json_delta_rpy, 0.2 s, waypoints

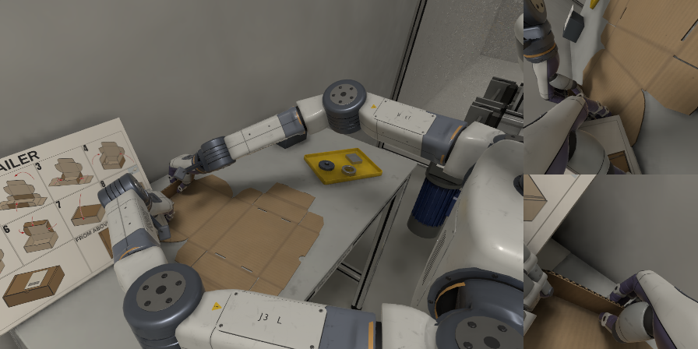R 779 -108 28, 19 -2 -98, 97 -13 19, 0, tips 20 44 123, 23 56 124, 7 59 127, -13 62 124, -27 64 110. L 723 54 28, 36 2 -93, 1 100 3, 96, tips 23 11 123, 21 -100 126, 4 -103 126, -12 -102 122, -25 -112 97. Base. Camera 171 491 675, 41 -71 -57, -84 -54 7

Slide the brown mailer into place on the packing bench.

{"right": {"position": {"x": -1.2, "y": -14.2, "z": -4.0}, "rotation": {"roll": -0.3, "pitch": 0.9, "yaw": -2.6}, "thumb": {"thumb_x": -0.1, "thumb_y": 33.5, "thumb_z": -20.5}, "index": {"index_x": -2.8, "index_y": -17.5, "index_z": -8.1}, "middle": {"middle_x": -1.5, "middle_y": -17.9, "middle_z": -8.8}, "ring": {"ring_x": 0.9, "ring_y": -11.1, "ring_z": -3.9}, "little": {"little_x": 0.3, "little_y": -3.4, "little_z": -1.0}}, "left": {"position": {"x": 9.2, "y": 12.4, "z": -6.6}, "rotation": {"roll": -0.8, "pitch": 1.4, "yaw": 2.4}, "thumb": {"thumb_x": -8.0, "thumb_y": -1.7, "thumb_z": 0.7}, "index": {"index_x": 0.0, "index_y": -3.4, "index_z": -0.5}, "middle": {"middle_x": 0.0, "middle_y": -1.1, "middle_z": -0.7}, "ring": {"ring_x": -0.7, "ring_y": -3.0, "ring_z": 0.0}, "little": {"little_x": -3.1, "little_y": 7.2, "little_z": 5.6}}, "base": {"forward": 0.0, "left": 0.1, "turn_left": 0.0}}
